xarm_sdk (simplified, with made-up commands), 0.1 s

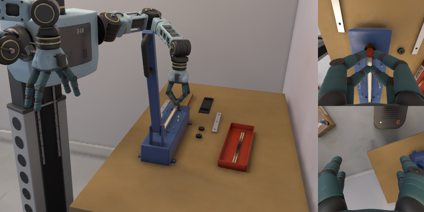R 329 -262 305, 0 0 -100, 0 100 0, 112, tips 19 -66 131, 19 66 131, -19 66 131, -19 -66 131. L 349 350 112, 2 -5 -100, 94 34 0, 9, tips 19 11 130, 19 -15 130, -19 -7 130, -19 4 130. Base. Camera 1034 -813 640, -51 77 -38, 82 57 3
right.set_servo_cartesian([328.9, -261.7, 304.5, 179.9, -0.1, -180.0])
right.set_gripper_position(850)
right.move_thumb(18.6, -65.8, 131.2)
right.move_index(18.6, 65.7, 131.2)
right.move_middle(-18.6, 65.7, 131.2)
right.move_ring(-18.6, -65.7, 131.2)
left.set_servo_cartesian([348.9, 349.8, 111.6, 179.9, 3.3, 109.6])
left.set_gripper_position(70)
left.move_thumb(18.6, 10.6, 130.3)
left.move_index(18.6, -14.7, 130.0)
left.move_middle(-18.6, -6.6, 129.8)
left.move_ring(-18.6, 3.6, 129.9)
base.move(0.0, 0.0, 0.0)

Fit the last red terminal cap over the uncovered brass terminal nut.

right.set_servo_cartesian([329.1, -261.6, 304.4, 179.9, -0.1, -180.0])
left.set_servo_cartesian([348.8, 350.2, 111.2, 179.9, 3.4, 109.6])
left.set_gripper_position(0)
left.move_thumb(18.6, 1.6, 126.3)
left.move_index(18.6, -0.8, 124.0)
left.move_middle(-18.6, 2.1, 123.0)
left.move_ring(-18.6, -5.5, 122.2)
